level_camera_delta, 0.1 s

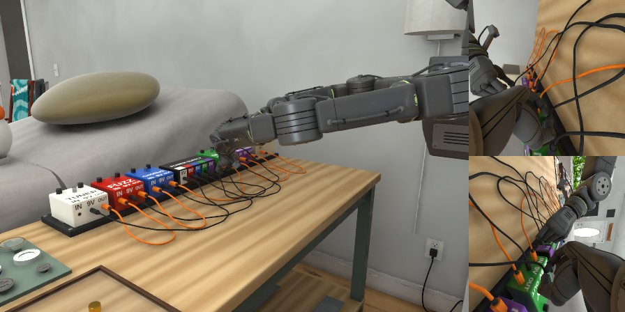R 7 276 1192, -51 77 39, -61 0 -79, 0, tips 14 31 90, 16 46 92, 5 37 56, -8 35 50, -18 34 45. L -45 331 1095, -49 79 37, -61 0 -79, 0, tips 14 -31 91, 16 -46 92, 6 -37 56, -9 -35 50, -18 -34 46. Base. Camera 1135, 0 25 97, 100 1 0

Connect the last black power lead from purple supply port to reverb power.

R500500500t500503498i500496498m500500500r500500500l500500500 L496500504500500500501t500496498i500503498m500500500r500500500l501500499
